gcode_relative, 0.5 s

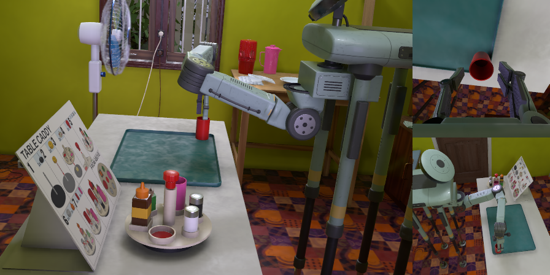R 516 -372 911, 0 0 -100, 13 -99 0, 70. Base. Camera 606 1415 1401, -6 -95 -31, -100 4 7

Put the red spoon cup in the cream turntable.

G91 G1 X0.9 Y0.0 Z-21.9
